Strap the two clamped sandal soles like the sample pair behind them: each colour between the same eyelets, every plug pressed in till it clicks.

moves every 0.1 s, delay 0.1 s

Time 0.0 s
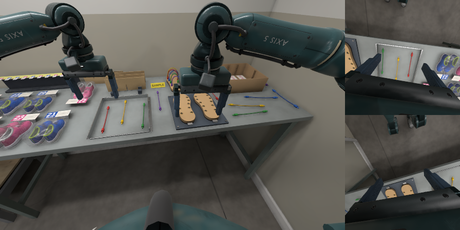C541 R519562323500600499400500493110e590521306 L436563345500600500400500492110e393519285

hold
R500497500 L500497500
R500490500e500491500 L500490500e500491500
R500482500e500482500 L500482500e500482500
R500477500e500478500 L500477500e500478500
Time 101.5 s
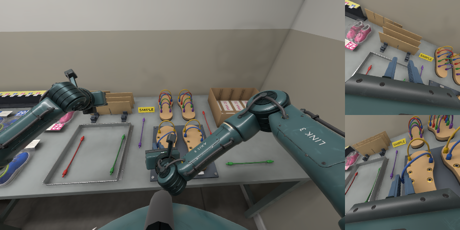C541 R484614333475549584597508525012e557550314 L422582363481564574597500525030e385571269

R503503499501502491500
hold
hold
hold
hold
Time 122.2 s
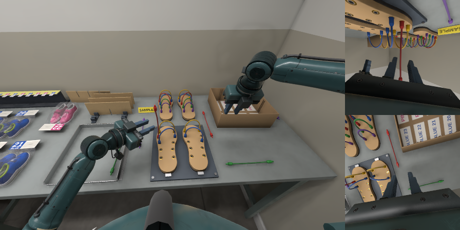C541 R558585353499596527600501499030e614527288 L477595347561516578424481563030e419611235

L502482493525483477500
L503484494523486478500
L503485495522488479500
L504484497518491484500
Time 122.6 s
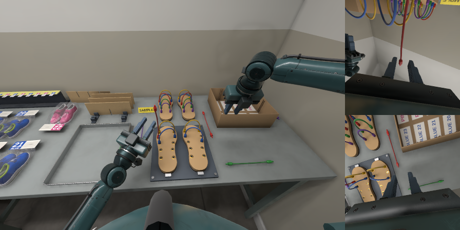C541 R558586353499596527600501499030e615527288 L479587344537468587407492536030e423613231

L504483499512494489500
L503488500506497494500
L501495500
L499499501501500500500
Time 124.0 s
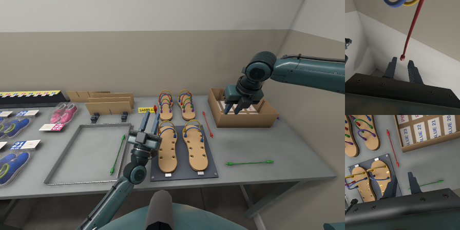C541 R558586353499596527600501499030e614527288 L482582349524453585404501528030e429614238

L504500511
L501500503
hold
L500500500
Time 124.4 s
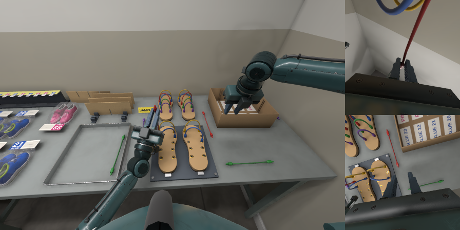C541 R558586353499596528600501499030e614527288 L484582353524453585404501528011e432613242

hold
L501501500500500501500
L506502497500500507500
L512505494500501515500
L518508492501500524500
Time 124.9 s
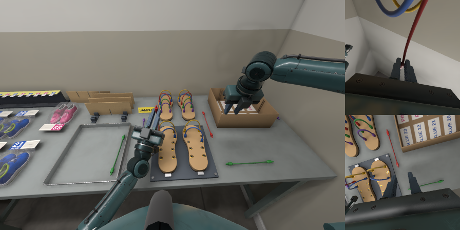C541 R558586353499596527600501499030e614527288 L486583352530456585405491529011e431613241

L522510490503499532500
L524511488505499536500
L523513488506498538500
L520514489508498538500
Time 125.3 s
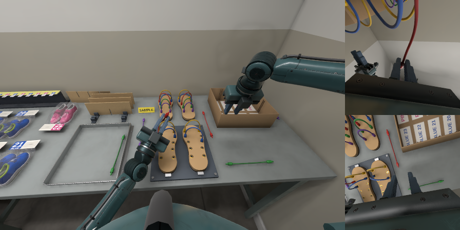C541 R558586353499596527600501499030e614527288 L497588347548471583423442524011e432614238

L517515489510498537500
L514516490511499537500
L512517491511499537500
L510517491511500537500
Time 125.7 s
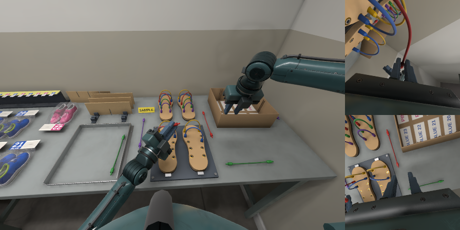C541 R558586353499596527600501499030e614527288 L503595342558489581468406510011e429614237

L508518491511501537500e490498503
L505517492511501537500e489498506
L504516492511502537500e488496509
L503515493510502537500e487494513
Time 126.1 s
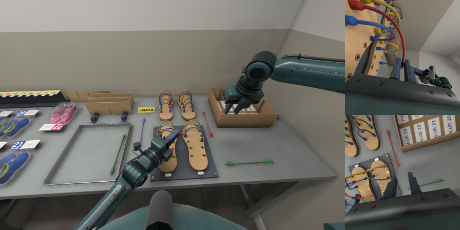C541 R558585353499596527600501499030e614527288 L506602339560510579524403494011e424612240

L501516493509502537500e487494515
L498515494509502538500e489494517
L496514494508502538500e492493519
L495514494507501538500e496493520
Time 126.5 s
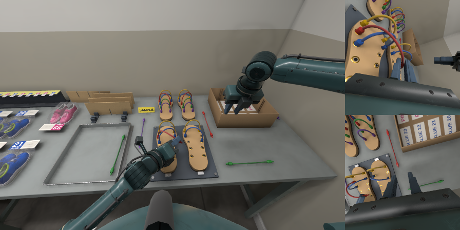C541 R558585353499596527600501499030e614527288 L505609336550532580573434480011e420609247

L493513495506501538500e501495520
L492511496505500536500
L492509497504499532500
L493507497503499525500
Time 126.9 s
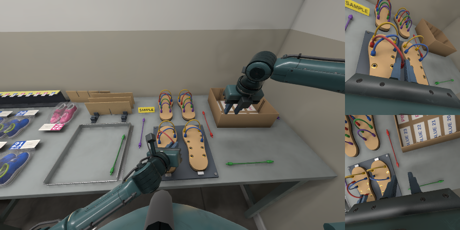C541 R558585353499596527600501499030e614527288 L501614334529547583596483476010e421607255

L495505498502499518500
L498503499501499509500
hold
L500500500500500500500
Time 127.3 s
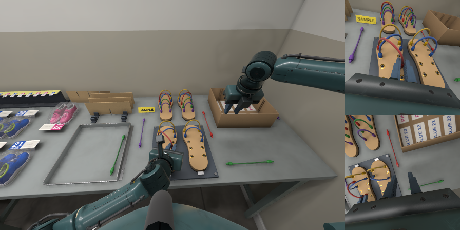C541 R558585353499596527600501499030e614527288 L500615333520550584597500477010e423607257

hold
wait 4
L501500511
L502501524
L502504529
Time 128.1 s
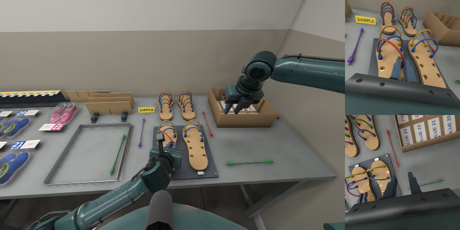C541 R558585353499596528600501499030e614527288 L500616339520550585597500477010e424606260

L501506526
L501506517
L501507508
L500507503
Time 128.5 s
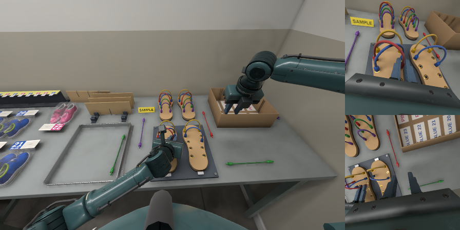C541 R558585353499596527600501499030e614527288 L501618347520550585597500477010e425605264

L500508502
L500510500
L499512499
L499512499
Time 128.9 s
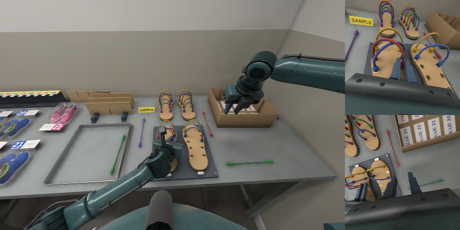C541 R558585353499596528600501499030e614527289 L501620347520548586597500477011e425605263

L499512499497500501500
hold
hold
L500506499
L500502499497500501510
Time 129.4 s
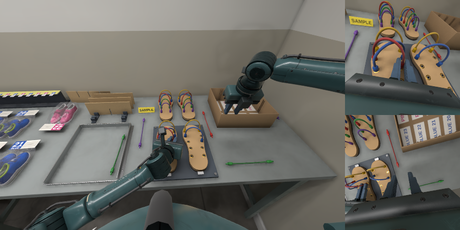C541 R558585353499596528600501499030e614527289 L501620347520548586597500477010e425605263

L500501499498500501508
hold
hold
L500499500
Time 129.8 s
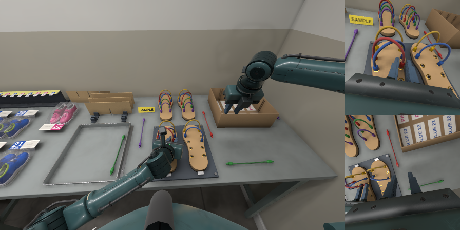C541 R558585353499596527600501499030e614526288 L501620347520550585597501477018e425605264

L500495500
L500490500
L501491500
L501494499
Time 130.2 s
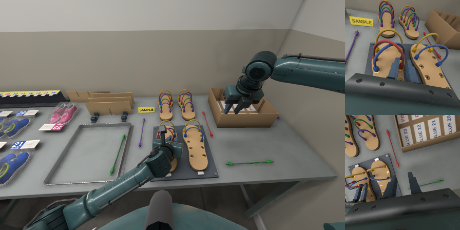C541 R558585353499596528600501499030e614527288 L501618347520550585597501477018e425604265

hold
hold
L500500501500500500482
hold
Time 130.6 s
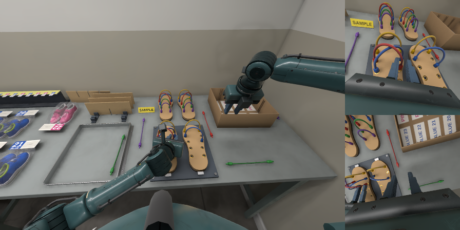C541 R558585353499596527600501499030e614527288 L501617346520550584597501477018e425604265

L500500500
hold
hold
hold
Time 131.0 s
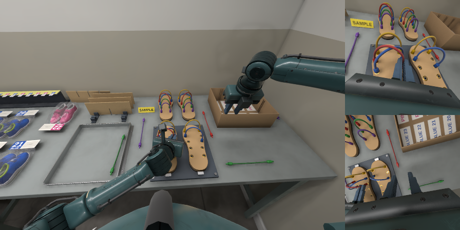C541 R558585353499596527600501499030e614527288 L501616347520550584597500477005e425604265

L500502500e502502496
L499511500498500500500
L499519500497499501500
L498523499
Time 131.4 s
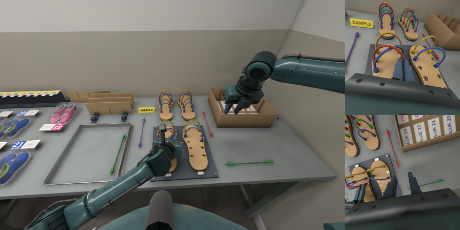C541 R558585353499596528600501499030e614527289 L501617347520549585597500477005e426605264

L498524499495500502500
L497524498
hold
L498520497
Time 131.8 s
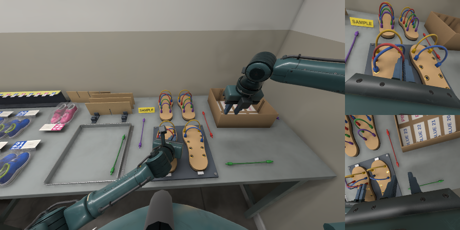C541 R558585353499596528600501499030e615527289 L501619347520548585597500477005e426605264

L498519497
L499511499496500501500
L500502500497500501500
L501500501498500501500
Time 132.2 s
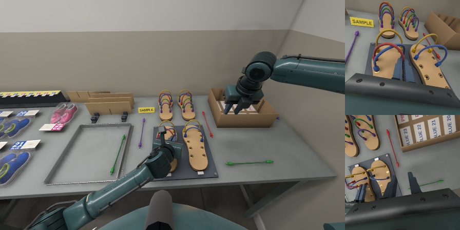C541 R558585353499596528600501499030e614527289 L501619347520549585597500477005e426605263

hold
hold
hold
L501502500500500500511
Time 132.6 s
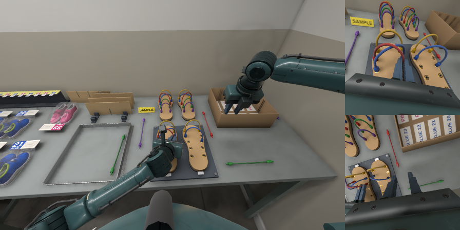C541 R558585353499596528600501499030e614527288 L501618347519550584597501477005e426605264

hold
hold
L500499501
R501501499500502499500 L499498498500500500505
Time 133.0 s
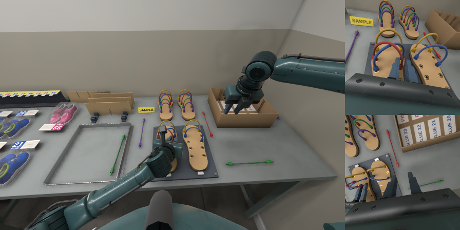C541 R558585353499596527600501499030e614527288 L501619346519550584597501477016e426605264

R505503496501507498500 L497493489
R511505492503514497500 L494486480500500499500
R518510486505523495500 L488472480502498497500
R523515481506531493500 L481460488505495495510
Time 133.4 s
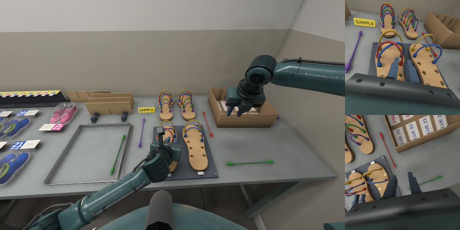C541 R563588349510595530597497477030e616527287 L498612340520548585598499478021e422605261

R527519479507535493500 L471456506508492492500
R529522478508537492500 L462458522509490490500e486496499
R530526477508538492500e497507504 L455462529508489491500
R530529476508538492500 L450468529506489493500
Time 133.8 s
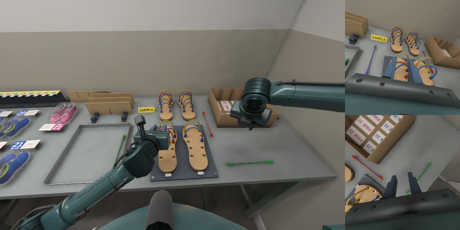C541 R574596341535589529575492435030e617530286 L485595345514537592599489489031e418604260

R531533476509538492500 L445474527502490495500
R531538476508536492500 L442480523498492497500
R529539478507532492500 L439485519494494500500
R525538482506526493500 L437489515490495502500
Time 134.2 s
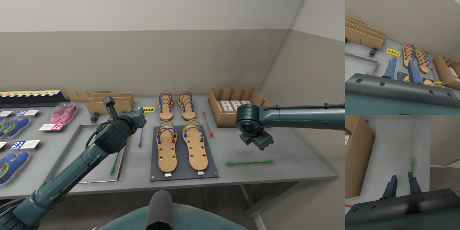C541 R589613329559580511523496403030e615538289 L456584357502538593598483504031e403595263

R518531488504516496500 L436494511487496503500e466472499
R511523493502508499500 L436499507485498504500e468472496
R504512498 L439502502484500504500e469471494
L444504499484500504500e473473492
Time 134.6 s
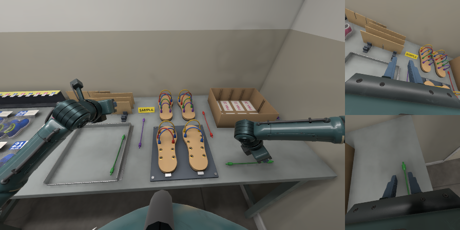C541 R595624326564577504507500400030e614543289 L428582360497557582599490511031e388582261

R500500500 L457505498488500503500e481480492
L471505497493501502500e488488492
R500500500 L486503498
L496501499499500500500
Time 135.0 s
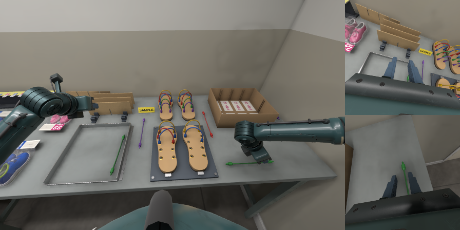C541 R595624326564577504507500400030e615543289 L414584359496566575599495511031e382576258

hold
hold
hold
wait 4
R512504499
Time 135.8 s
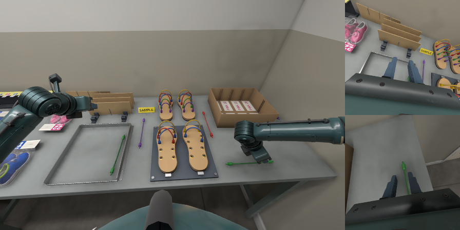C541 R595624326564577504507500400030e614543289 L414584359496567574599494511031e382576258

R523508499500501500500
R524515498
R518520498500501500491
R510517499
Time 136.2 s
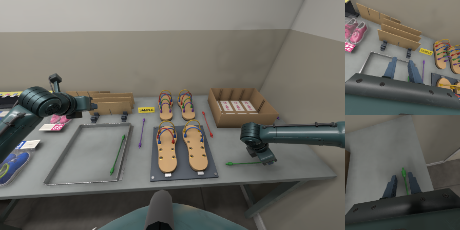C541 R603629325564577503506500400030e617545285 L414584359496567575599494511031e382576258

R503510500
hold
R500505500500500500479
hold
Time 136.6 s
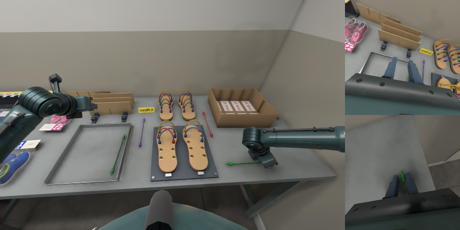C541 R605631325564576503505500400018e617546286 L414584359496566575599494511031e382576258

hold
hold
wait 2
R500494501e502492499
R500480503
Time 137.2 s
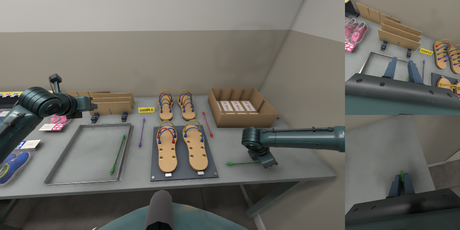C541 R605631325565576503505500400011e617545286 L414584359496567575599494511031e382577258

R498462507500500502500
R494451511501500503500
R489448518502500506500
R483451524503500510500
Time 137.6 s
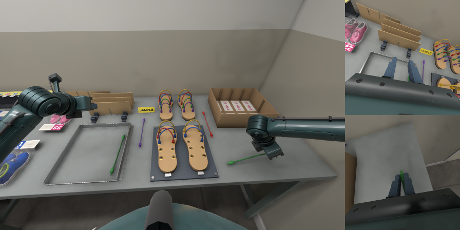C541 R603614329561579504506501400011e620537282 L414584359496567575599494511031e382576258

R472458529505500515500
R462466530508502520500
R453476527511504524500e496492505
R447486522513507526500e496496505
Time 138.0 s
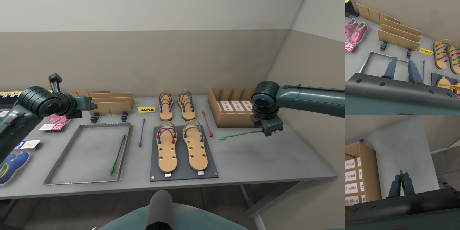C541 R591598340543590510503510401011e620533283 L414584359496567575599494511031e382576258

R443495516514510526500e497501504
R440501510514512526500e498505503
R439506505513514527500e497508504
R439509500512515527500
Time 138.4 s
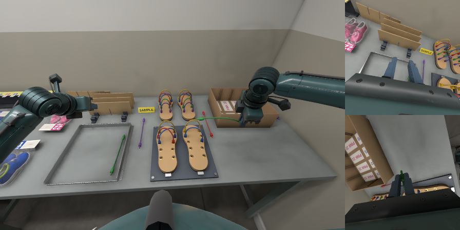C541 R563594348505596528478529407011e618534285 L414584359496567574599494511031e382576258

R440512496511515526500
R440514493509515526500
R440516490508516526500
R442517488507516525500
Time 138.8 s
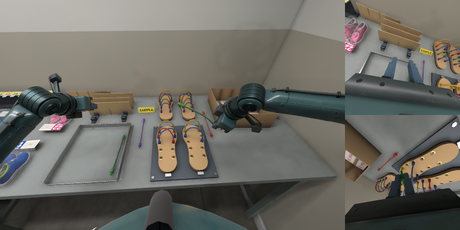C541 R537599346478587544446527420011e615542289 L414584359496567574599494511031e382576258

R442519486506515524500e481532515
R443520484506513523500
R448520484505511521500
R456520486503509517500
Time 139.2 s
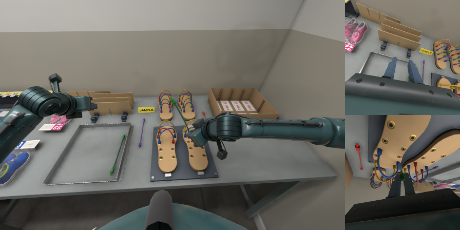C541 R515606340463574557425512435011e608554294 L414584359496567574599494511031e382576258

R469519490502506511500
R481515495501503505500
R491509498
hold
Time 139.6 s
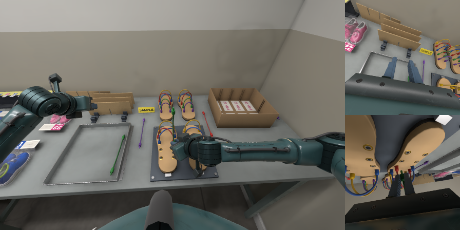C541 R500614336456564563418500443011e598569295 L414584359496567574599494511031e382576258

R500501499500500500500
hold
hold
hold
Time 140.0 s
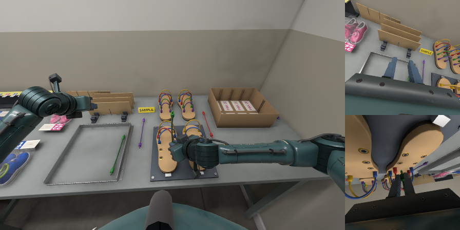C541 R500615336456564563418500443011e598570295 L414584359496567574599494511031e382576258

hold
hold
hold
hold
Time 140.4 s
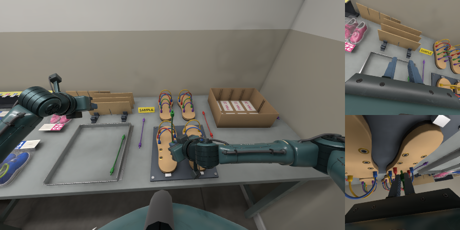C541 R500615336456564563418500443011e598569295 L414584359496567574599494511031e382576258

R500506500e500500500
R500511500e499503499
R499512500e499505498
R500510500e499505498
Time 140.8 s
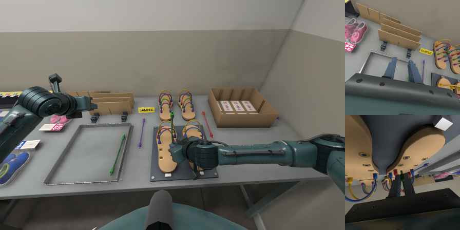C541 R500618336456564563418500443011e597571295 L414584359496567574599494511031e382576258

R500508500e500503499
R500508500
R500509500
R501510499
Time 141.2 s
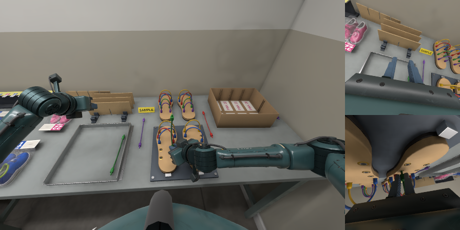C541 R500621336456564563418500443011e597572294 L414584359496567575599494511031e382576258

R501509499
hold
hold
R500505500
